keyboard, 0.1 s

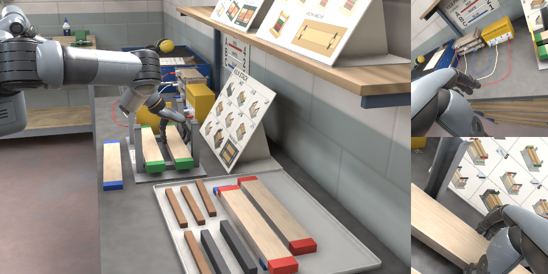R -112 567 1461, 0 100 0, 97 0 25, 51, tips 17 13 124, 27 81 125, 6 81 124, -16 81 121. L -586 348 1636, 0 100 0, -67 0 -74, 96, tips 17 13 122, 29 -106 123, 6 -107 125, -18 -107 121. Camera 625, 0 36 93, 100 0 0

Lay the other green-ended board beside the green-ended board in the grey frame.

R> x13 thumb -3 -22 3 index 1 12 1 middle 0 6 1 ring 0 3 1
